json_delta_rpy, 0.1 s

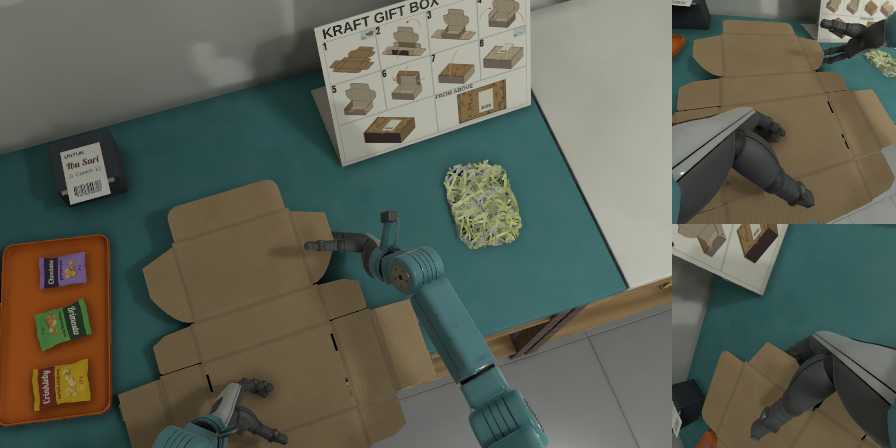R 651 -133 80, 47 86 -21, 35 -40 -85, 96, tips 15 -12 123, 21 106 124, 4 107 126. L 390 35 46, -29 -66 -69, -91 -4 42, 88, tips 15 5 125, 21 -98 126, 4 -98 125. Base. Camera 185 -13 1338, 36 -12 -93, -30 -95 0

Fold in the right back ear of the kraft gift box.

{"left": {"position": {"x": 0.1, "y": 0.0, "z": -0.6}}}
